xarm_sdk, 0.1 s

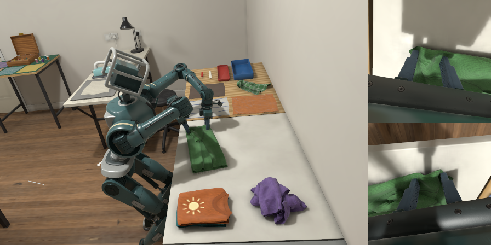R 290 168 18, 26 5 -96, -16 99 0, 40. L 409 189 17, -10 -3 -99, 17 -99 1, 41. Base. Camera 502 -1297 950, -13 85 -51, 99 7 -14
right.set_servo_cartesian([290.0, 167.7, 18.1, 179.8, 15.3, -170.9])
right.set_gripper_position(310)
left.set_servo_cartesian([408.8, 189.3, 16.5, 179.4, 5.8, 9.5])
left.set_gripper_position(313)
base.move(0.0, 0.0, 0.0)

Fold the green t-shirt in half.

right.set_servo_cartesian([290.8, 165.9, 15.1, 179.7, 15.4, -170.9])
right.set_gripper_position(289)
left.set_servo_cartesian([409.3, 188.3, 13.5, 179.9, 6.2, 9.6])
left.set_gripper_position(292)
base.move(0.0, -0.2, 0.0)
